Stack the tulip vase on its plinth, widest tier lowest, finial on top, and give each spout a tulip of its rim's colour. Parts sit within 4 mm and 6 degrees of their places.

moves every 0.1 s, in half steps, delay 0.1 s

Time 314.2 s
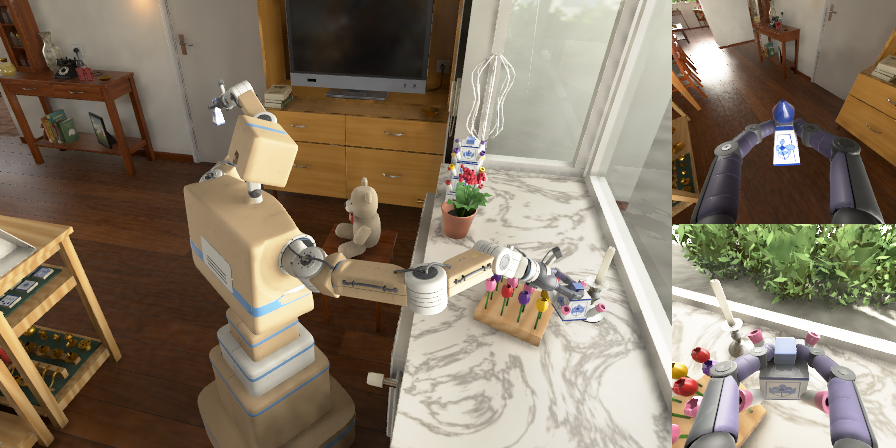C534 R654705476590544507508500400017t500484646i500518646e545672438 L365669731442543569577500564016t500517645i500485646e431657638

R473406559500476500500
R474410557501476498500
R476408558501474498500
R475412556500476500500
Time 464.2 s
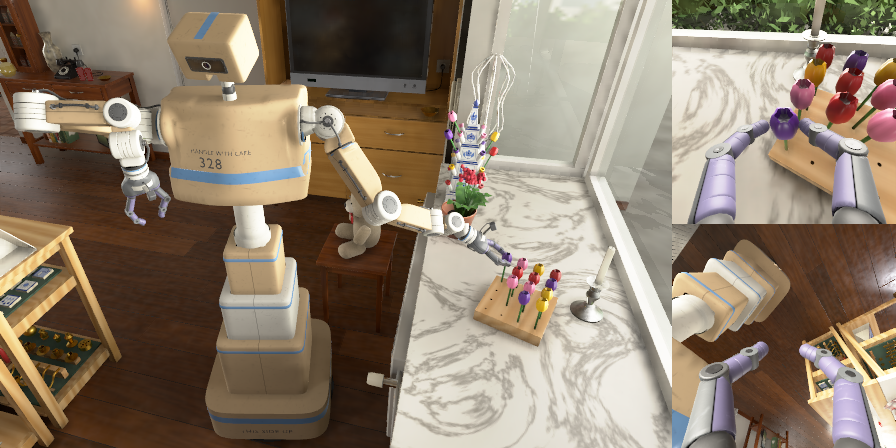C534 R368669512495599515420505440036t500473646i500526647e319592510 L637741548583556491490499401033t500525646i500475647e529680535

Lt500499500i500501500
Lt500496498i500507497
Lt500491497i500513495
Lt500488496i500517494
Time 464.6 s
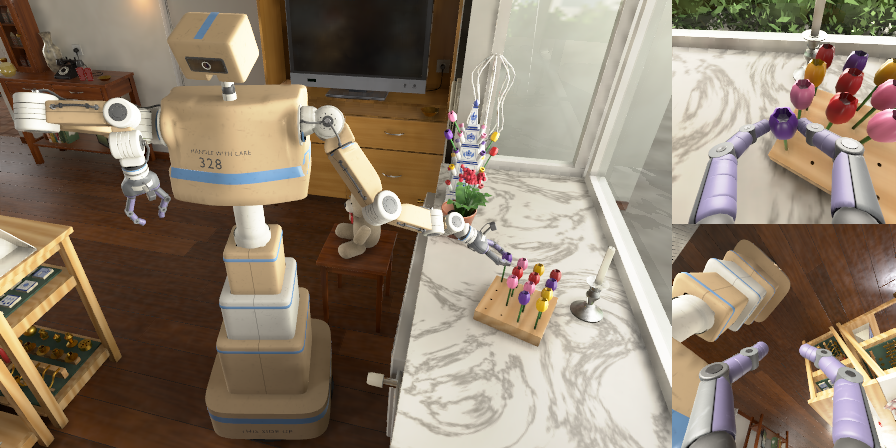C534 R368669512495599515420505440036t500473646i500526647e320592510 L637741548583556491490499401028t500522646i500478647e529680535

hold
hold
L499474502
L499452502
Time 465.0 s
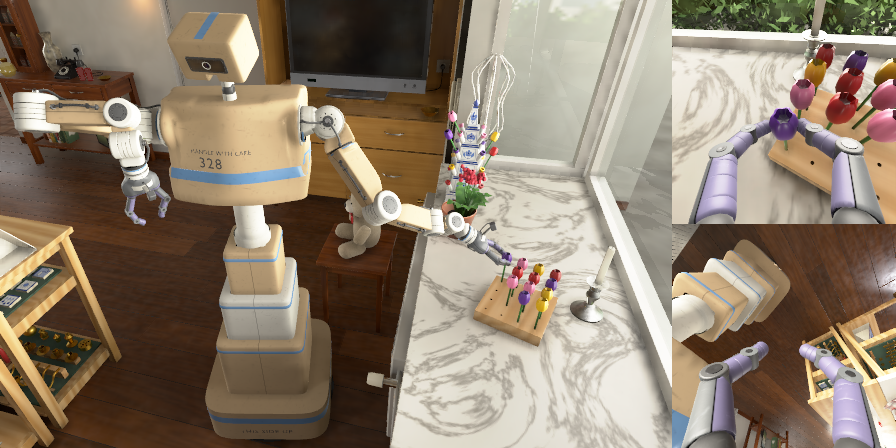C534 R368669512495599515420505440036t500473646i500526647e320592510 L637741548583556491490499401026t500521646i500479646e529680535

L496440502501498498500
L493438500
L486436493501494498500
L477432485501488496500
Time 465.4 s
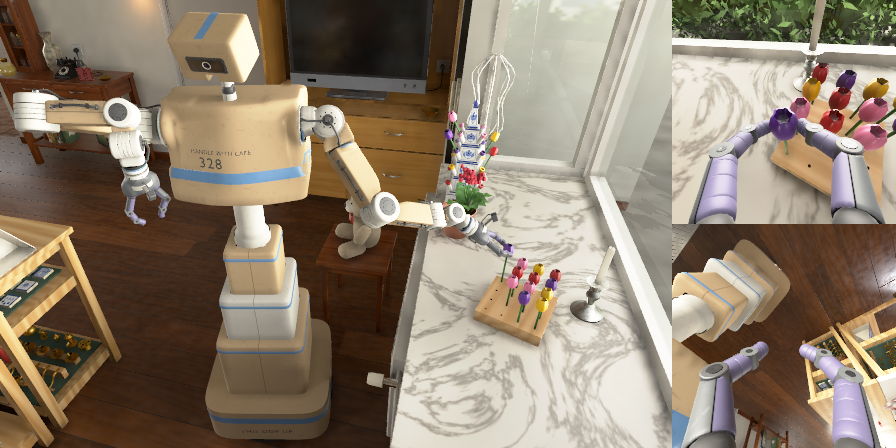C534 R368669511495599515420505440036t500473646i500526647e319592510 L636730547583555492490500400025t500521646i500479646e527678529

L465420470502482494500
L455410459502478494500
L454406450499478494500e447444420
L455408444498478496500
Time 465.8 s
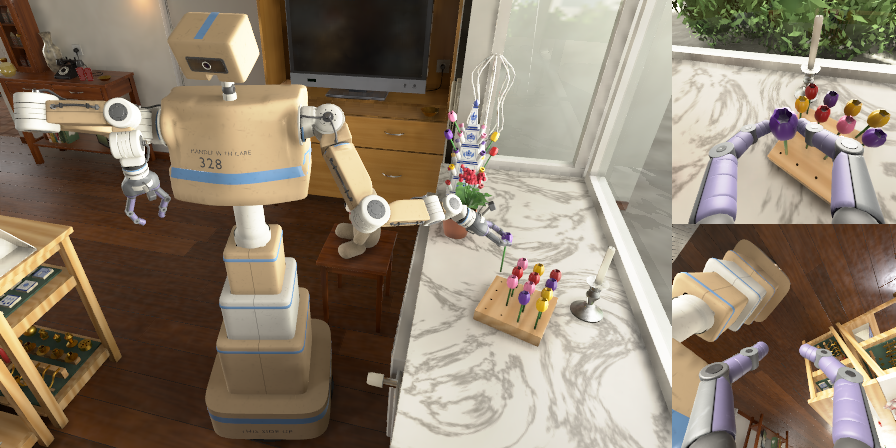C534 R368669511495599515420505440036t500473646i500526647e320592510 L630715542585552502502500400025t500521646i500479646e518672515

L457412441495480497500
L458414436494482498500
L462414434491482499500
L463418433491484499500
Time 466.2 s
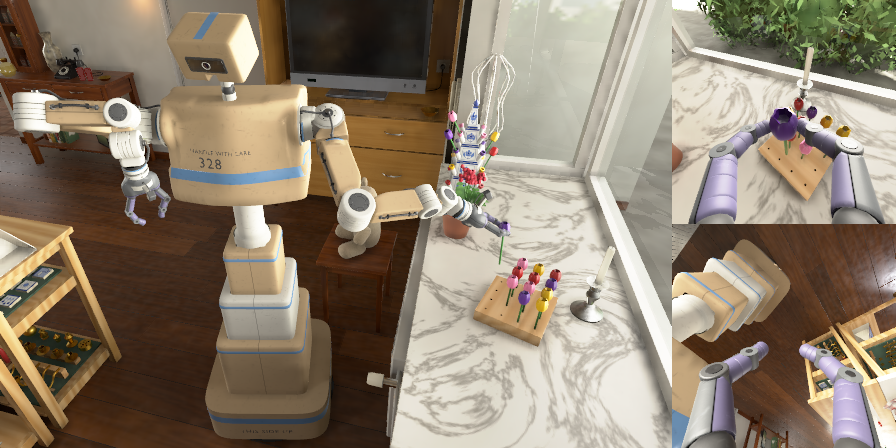C534 R368669511495599515420505440036t500473646i500526647e320592510 L621696529585551512516497401025t500521646i500479646e508658501

L465418429490486501500
L466418425487486501500
L467420426487488501500
L468422424486488500500e470418483
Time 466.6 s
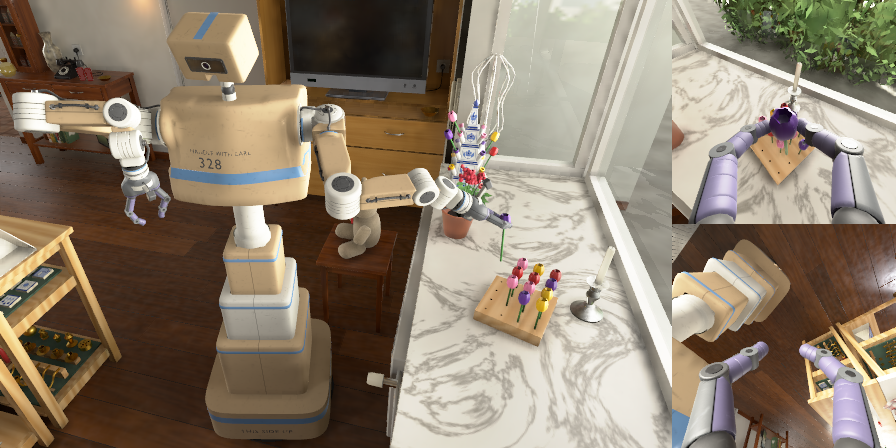C534 R368669511495599515420505440036t500473646i500526647e320592510 L613679513584552517526489404025t500521646i500479646e500642494

L471420421484488502500e476418489
L472424422483490503500
L473424420482492502500
L475424419481492504500
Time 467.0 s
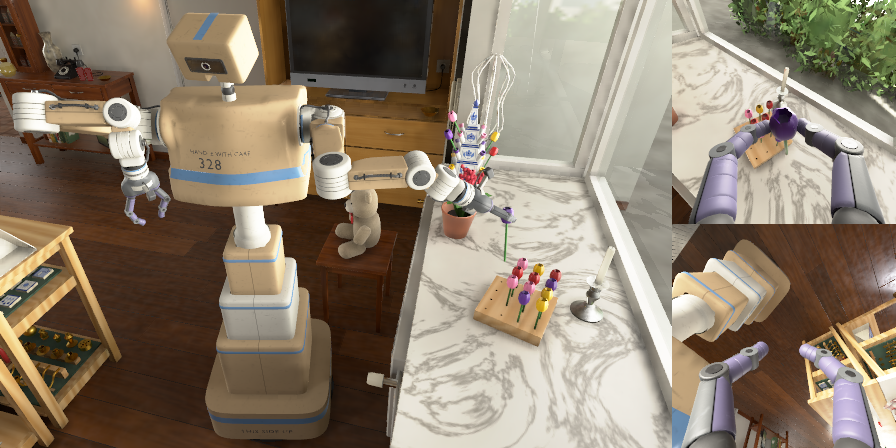C534 R368669511495599515420505440036t500473646i500526647e320592511 L607664497582555518534479409025t500521646i500479646e495626491

L475426419481492504500
L477428418481492504500
L479430419480494506500
L479432419481494507500
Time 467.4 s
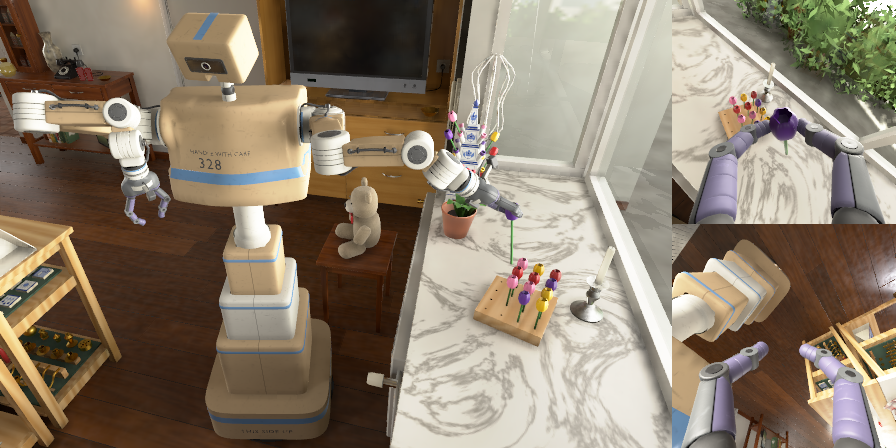C534 R368669511495599515420505440036t500473646i500526647e320592511 L602649479579559515541467415025t500521646i500479646e495611493

L481438427482494505500
L484446437485496505500
L491462456488498504500
L494474472491498503500
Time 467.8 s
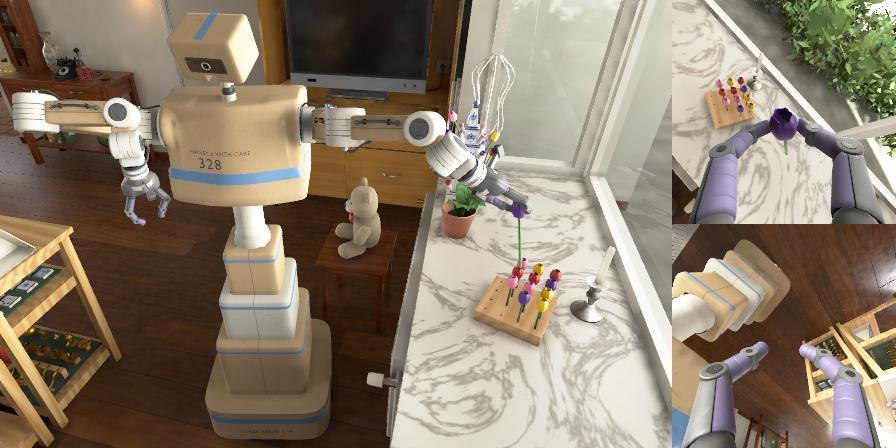C534 R368669511495599515420505440036t500473646i500526647e320592511 L598636462576564511546459421025t500521646i500479646e504598498

L494480480
L493480481494500501500
L493480481494500501500
L492480483493498503500
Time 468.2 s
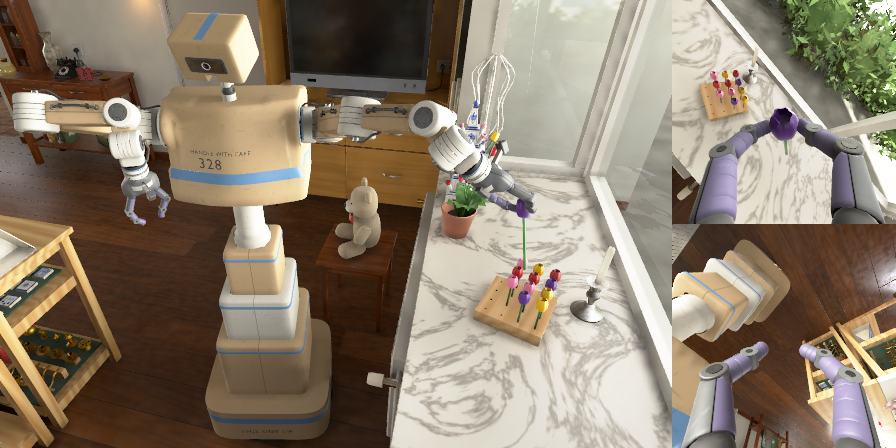C534 R368669511495599515420505440036t500473646i500526647e320592511 L597632456575566509548456424025t500521646i500479646e511595501

hold
L496494502
hold
hold
hold
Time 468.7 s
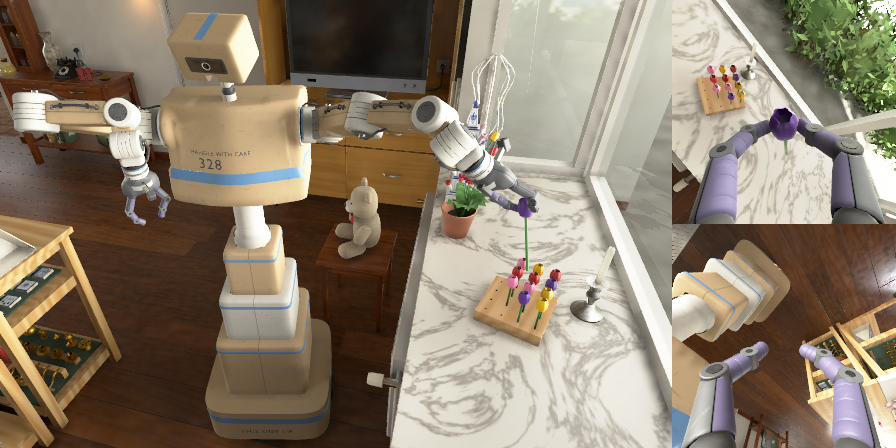C534 R368669511495599515420505440036t500473646i500526647e320592511 L597630453574567508549455426025t500521646i500479646e516595502

hold
hold
L496498507
Lt500488496
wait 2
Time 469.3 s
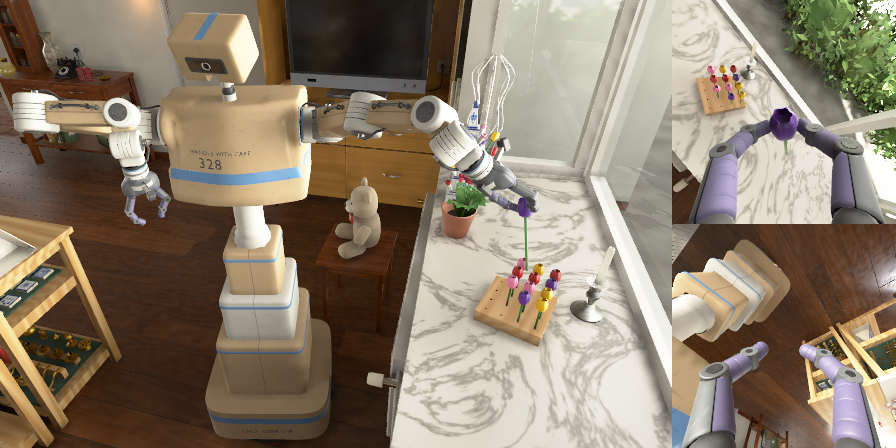C534 R368669511495599515420505440036t500473646i500526647e320592511 L597630454574567508549455426025t500521646i500479646e515595502

B499498499
B495492495
B489482489
B483473483
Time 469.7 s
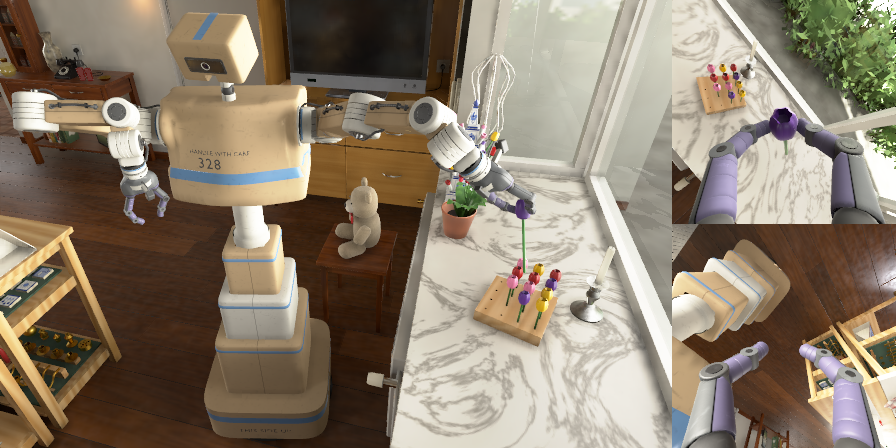C534 R366669513495599515420505441036t500473646i500526647e318592512 L594631453574567507548455425025t500521646i500479646e513595502

B479465478
B474458474
B471454471
B469450468
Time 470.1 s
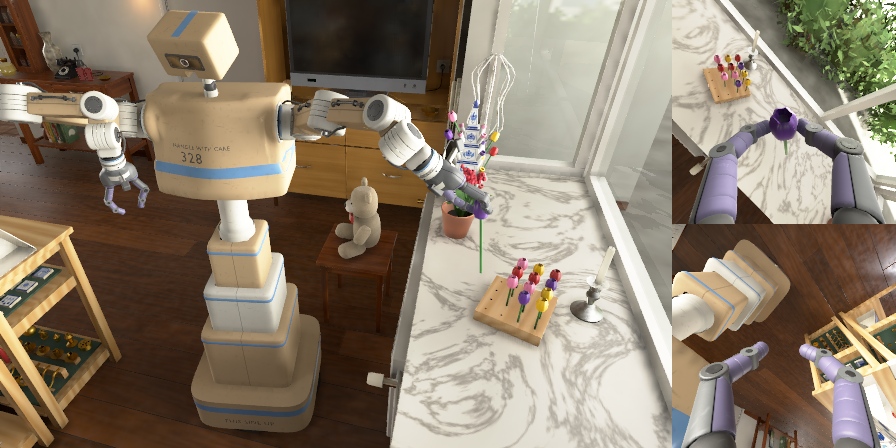C534 R346669528496599515416505446036t500473646i500526647e300592528 L569629452574567502543455422025t500521646i500479646e494594506

B467448467
B466447467
B469451469
B471454471
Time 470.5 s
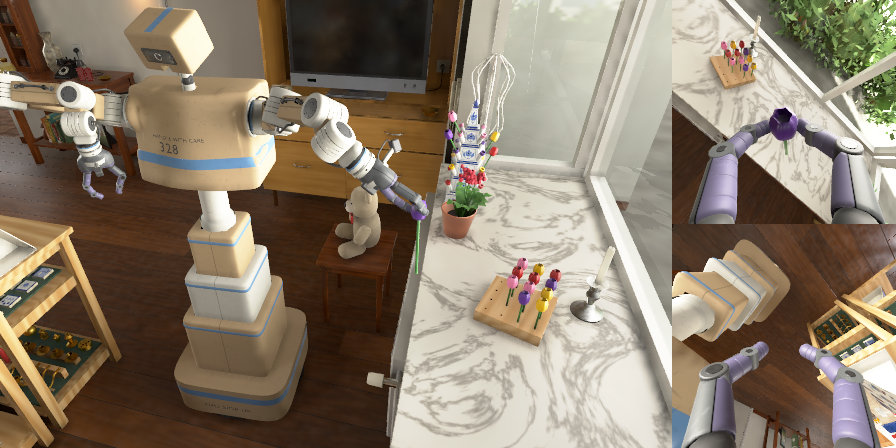C534 R321669550498599515411505455036t500473646i500526647e276592554 L536629454574567495535455418025t500521646i500479646e467594514

B474458474
B478465478
B484474483
B489482488
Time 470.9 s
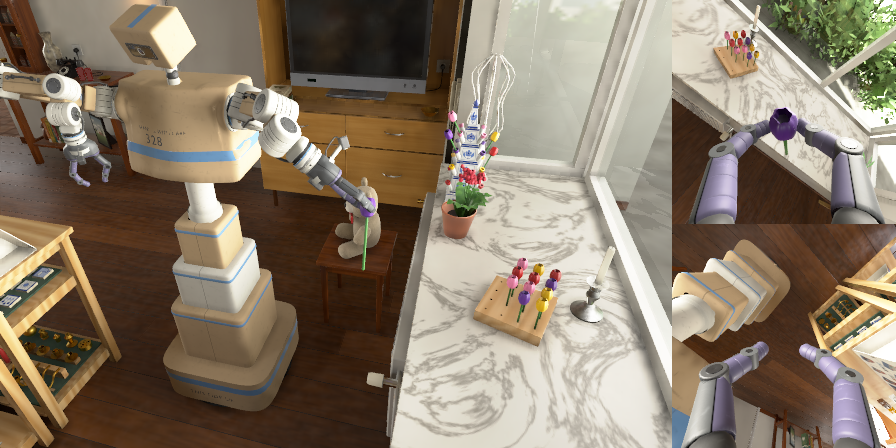C534 R303669568499599515408505461036t500473646i500526647e258592577 L510629457574567489529454416025t500521646i500479646e446595522

hold
hold
hold
hold
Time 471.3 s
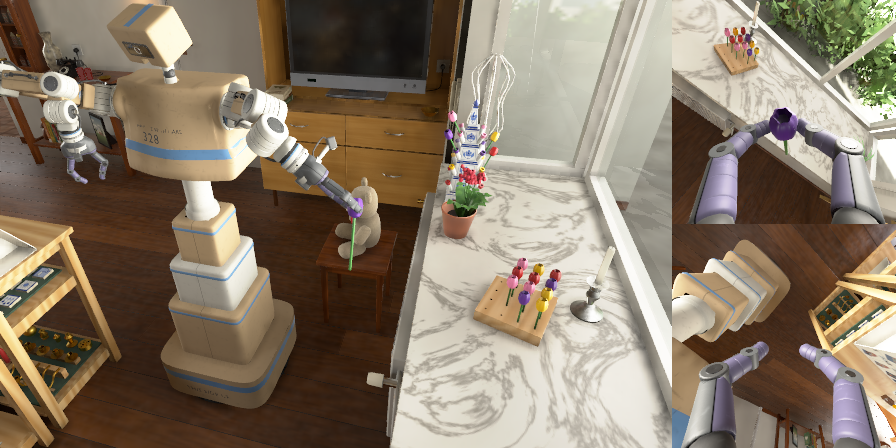C534 R301669571499599516407505463036t500473646i500526647e254592583 L506630457573567488528455415025t500521646i500479646e441595525

hold
hold
hold
hold
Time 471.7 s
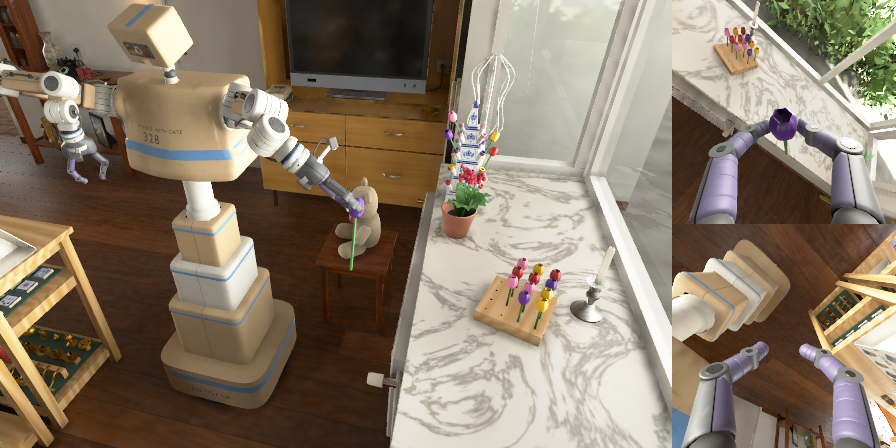C534 R301669572499599515407505463036t500473646i500526647e253592583 L506630457573567488528455415025t500521646i500479646e440595525

hold
Li500514496 B499500500
B496500500
B491500500
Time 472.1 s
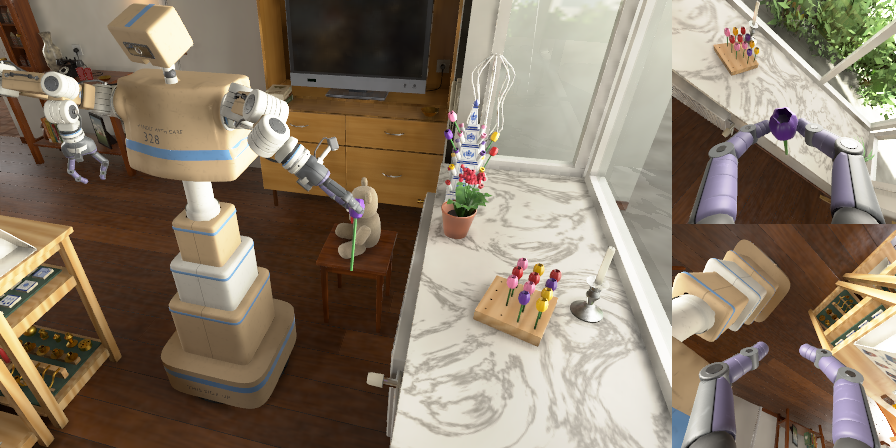C534 R301669571499599516407505463036t500473646i500526647e254592583 L507630457573567488528455415025t500521646i500479646e440595525

B486500500
B481499500
B476499501
B472500501
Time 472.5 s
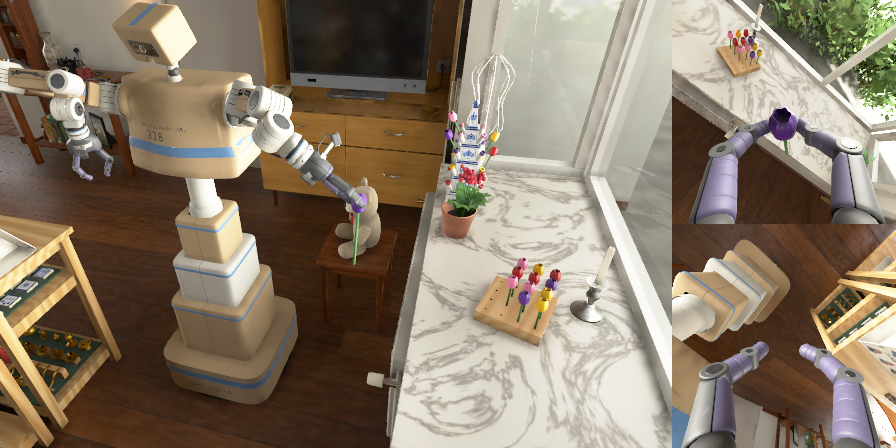C534 R303668578499599516407505463036t500473646i500526647e255592589 L509630463573567488528455415025t500520646i500479646e441594530

B467500501
L498498506 B463499500
B458499501
B454499501
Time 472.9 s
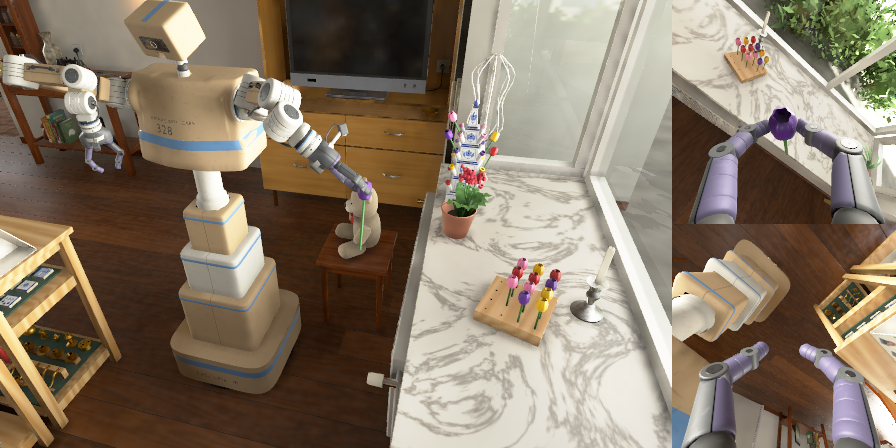C534 R307668592499599516407505462036t500473646i500526647e259592601 L513630478573567489528455415025t500520646i500479646e445594543

B450499501
B446499501
B442500501
B439499501
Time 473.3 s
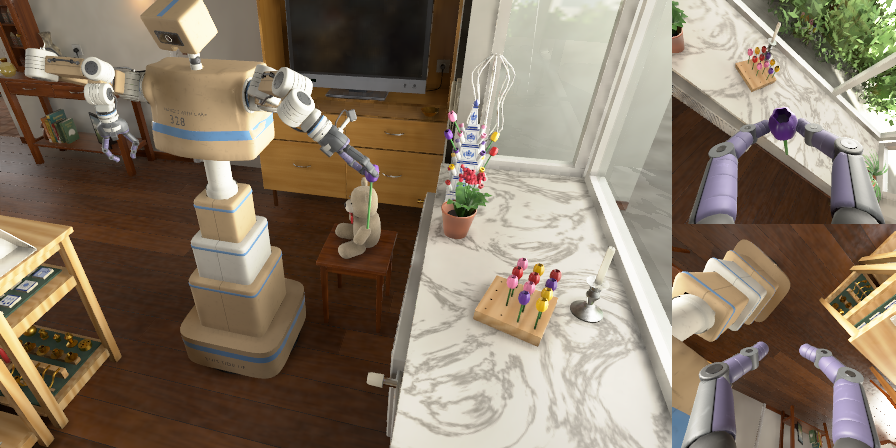C534 R312669612499599516408505462036t500473646i500526647e264592621 L519630499573567489529455416025t500520646i500479646e451594564

B437499501
B434499502
B430499502
B429499501
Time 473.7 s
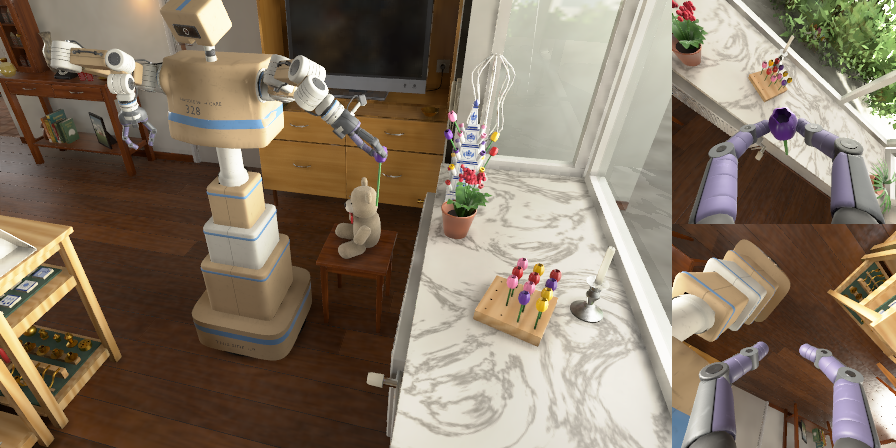C534 R320669638499599516408505462036t500473646i500526647e271592646 L526630526573567489529455416025t500520646i500479646e458594590

B428499501
B427499502
B424498502
B423498501
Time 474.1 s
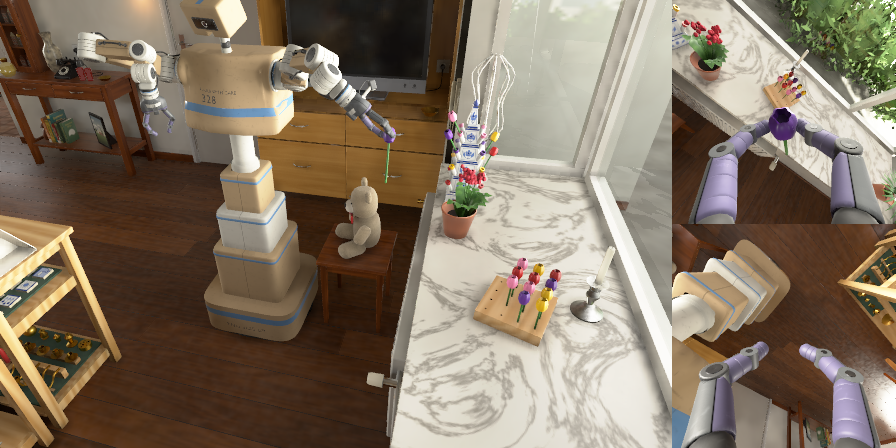C534 R328669668499599516408505461036t500473646i500526647e279592675 L535630556573567489529455416025t500520646i500479646e467595620

B422499501
B421499502
B423499502
B423499501
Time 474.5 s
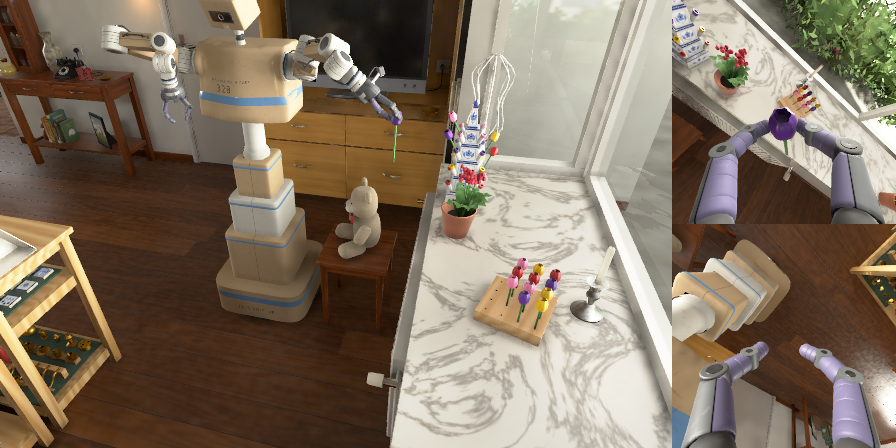C534 R336668700499599516408505461036t500473646i500526647e287592707 L544630589573567490530455416025t500520646i500479646e475594652

B425499501
B426498502
B425498502
B429499501
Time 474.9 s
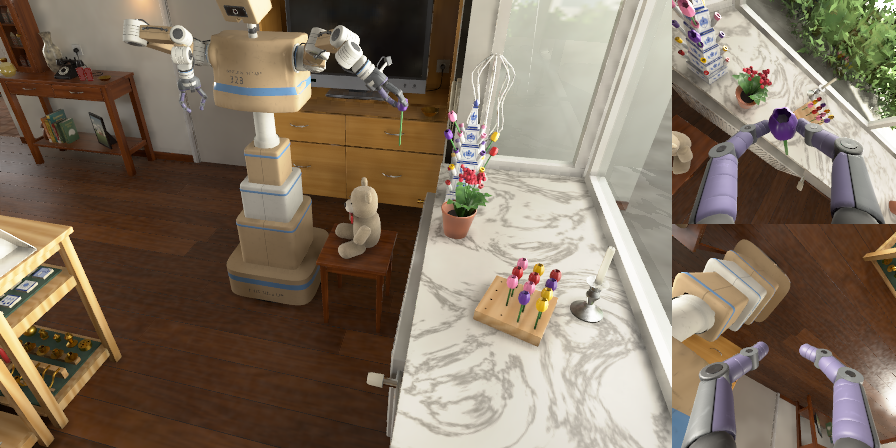C534 R344669730499599516408505460036t500473646i500526647e296592738 L553630621573567490530455416025t500520646i500479646e484595683

B430499501
B432499501
B437499501
B439499501
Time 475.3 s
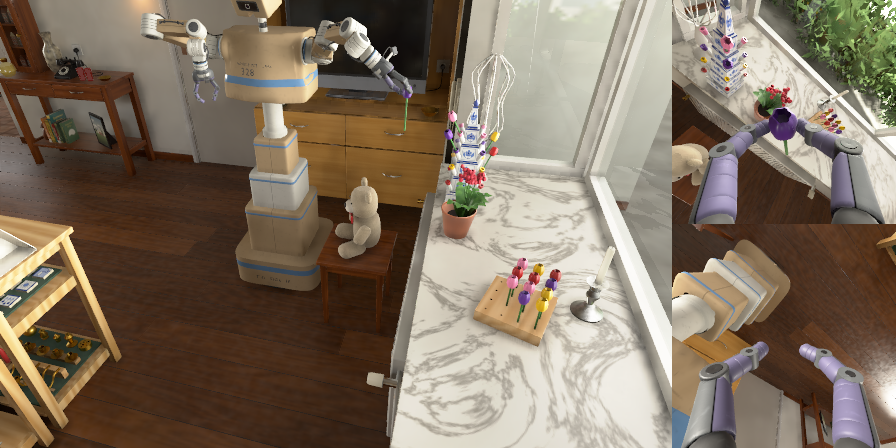C534 R352668759499599515408505460036t500473646i500526647e303592766 L560630650573567490530455416025t500520646i500479646e491595712

B442499502
B445499502
B448499501
B452499501
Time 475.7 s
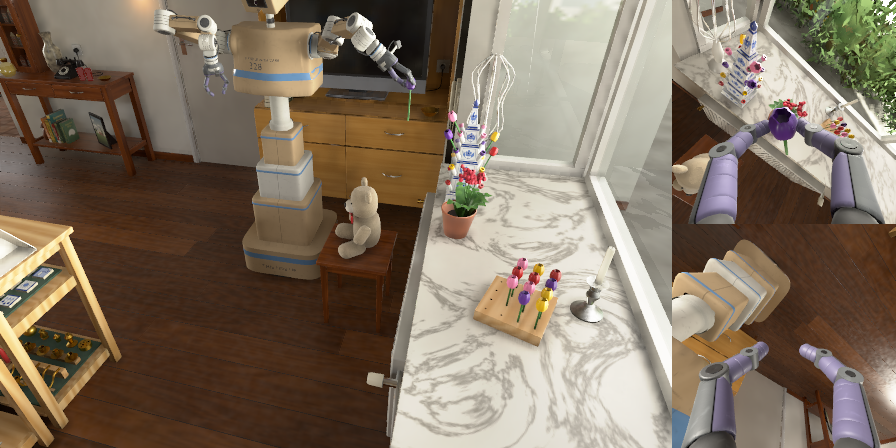C534 R357669782499599516409505460036t500473646i500526647e309592789 L567630674574567491531455416025t500520646i500479646e497595737

B457499501
B461500501
B465500500
B469499500
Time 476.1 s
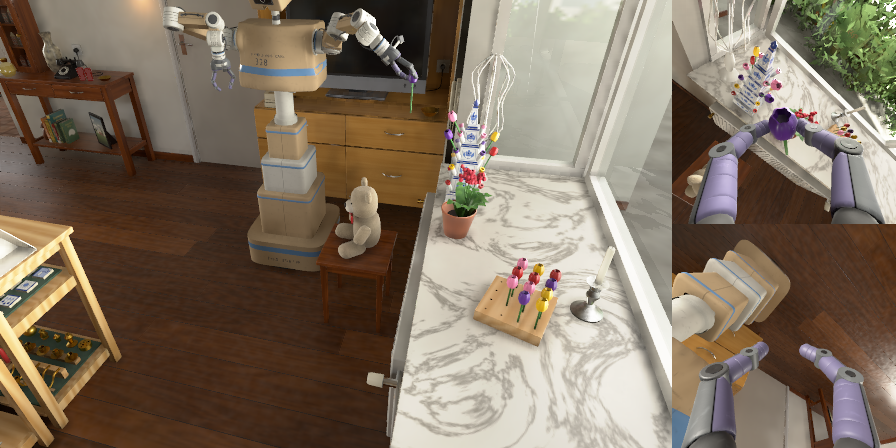C534 R362669799499599516409505459036t500473646i500526647e314592807 L571630691574567491531455416025t500520646i500479646e502595755

B475499500
B480500501
B485500501
B490500500
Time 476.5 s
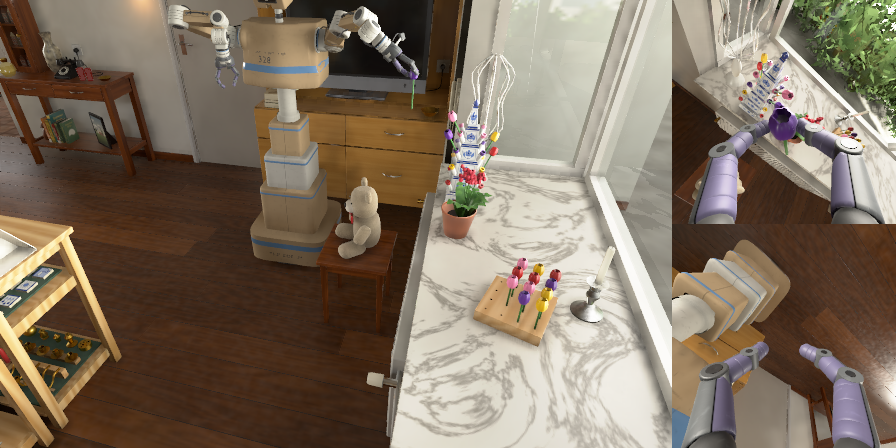C534 R364669809499599515409505459036t500473646i500526647e316592818 L573630702574567491531455416025t500520646i500479646e505595766

B495500500
hold
hold
hold
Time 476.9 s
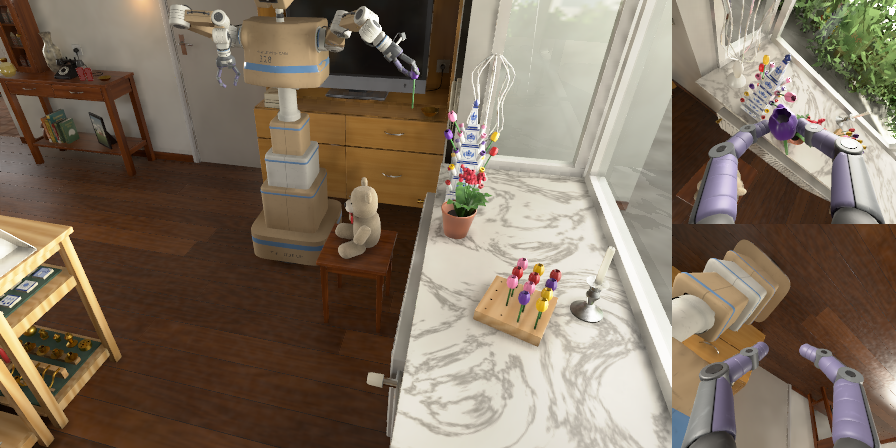C534 R365669811498599516409505459036t500473646i500526647e317592821 L574630703574567491531455416025t500520646i500479646e506595769

hold
hold
B502505499
B508517496
